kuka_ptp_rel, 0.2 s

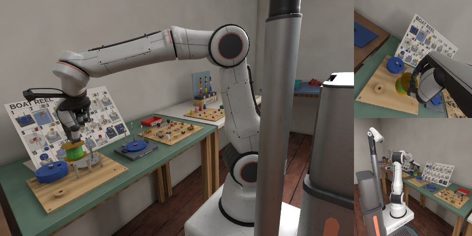R joints -43 4 95 -55 68 46, 558 328 167, 6 0 -100, 99 -14 6, 0, tips 25 53 154, 27 76 156, 9 64 89, -15 61 80, -31 59 72. Torso joints 365. Base. Camera -160 533 426, 66 -69 -30, -74 -67 -8

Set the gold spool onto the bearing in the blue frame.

PTP_REL {A1 3.11, A2 -1.72, A3 -0.58, A4 -2.13, A5 5.35, A6 0.23}
GRIP(0.2)
